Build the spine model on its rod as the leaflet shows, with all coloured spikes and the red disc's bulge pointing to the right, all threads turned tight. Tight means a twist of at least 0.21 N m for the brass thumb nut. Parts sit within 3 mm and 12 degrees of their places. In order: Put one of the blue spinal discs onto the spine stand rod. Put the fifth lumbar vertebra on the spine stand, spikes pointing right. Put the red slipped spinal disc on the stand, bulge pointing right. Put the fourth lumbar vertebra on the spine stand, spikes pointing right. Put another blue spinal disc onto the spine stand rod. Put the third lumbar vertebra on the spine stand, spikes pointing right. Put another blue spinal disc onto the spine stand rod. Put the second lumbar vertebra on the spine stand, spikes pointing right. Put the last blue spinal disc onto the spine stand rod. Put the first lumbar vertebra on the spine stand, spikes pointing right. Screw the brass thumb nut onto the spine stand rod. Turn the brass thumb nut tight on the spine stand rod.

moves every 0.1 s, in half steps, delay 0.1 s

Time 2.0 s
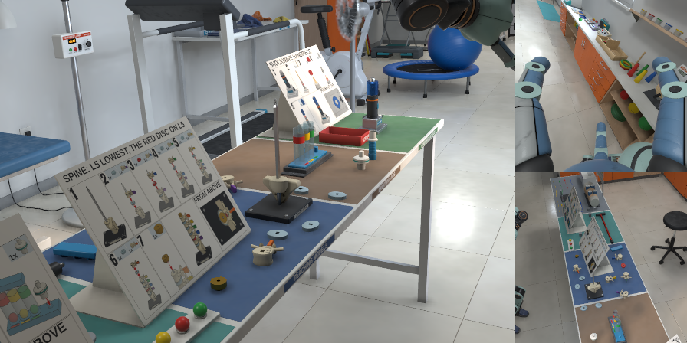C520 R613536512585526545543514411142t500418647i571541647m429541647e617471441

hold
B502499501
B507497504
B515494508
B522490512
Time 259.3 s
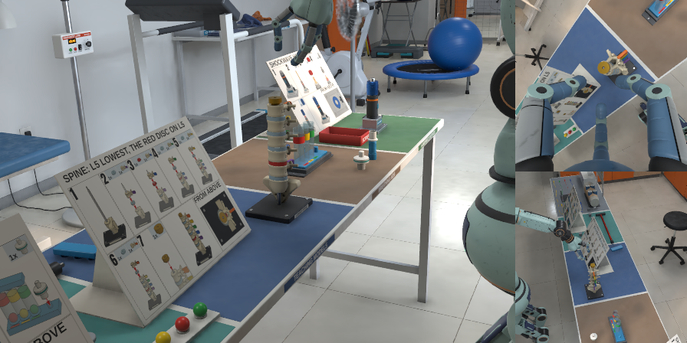C520 R519553593456585529585550482048t500468646i527516647m472516647e613469529

R507502496
R500502500
hold
hold
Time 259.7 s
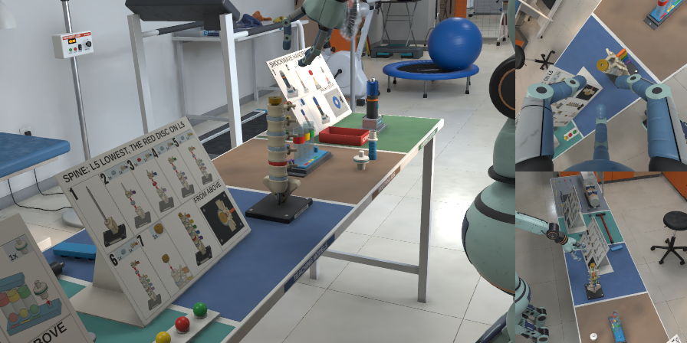C520 R522553591452582532582555484048t500468646i527516647m472516647e619469525

hold
hold
hold
hold
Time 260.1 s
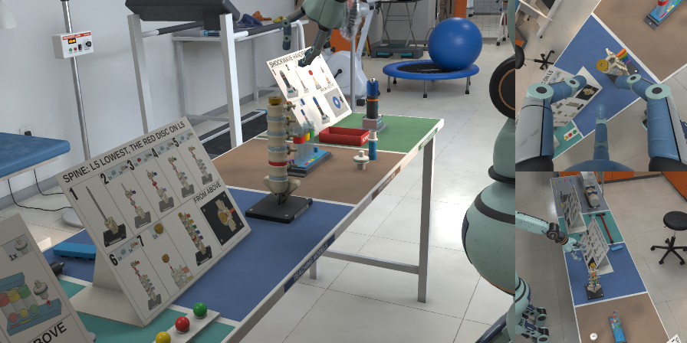C520 R522553591452582532582555484048t500468646i527516647m472516647e618469526

hold
hold
hold
hold
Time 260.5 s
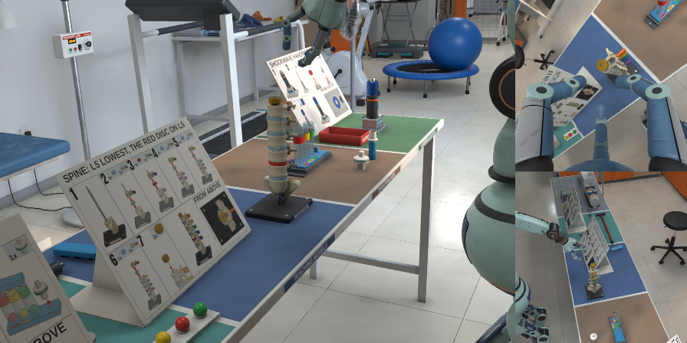C520 R522553591452582532582555484048t500468646i527516647m472516647e618469526

done
